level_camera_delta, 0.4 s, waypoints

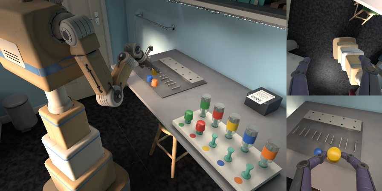R 45 547 1043, 48 74 47, 68 3 -73, 31, tips 0 -25 145, 0 23 146. L -485 471 1209, 0 100 0, 80 0 -60, 126, tips 0 75 146, 0 -74 147. Base. Camera 671, -2 57 82, 100 4 0

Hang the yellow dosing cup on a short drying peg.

R564469367498528502485t500509497i500487495 L500500500 B500500500
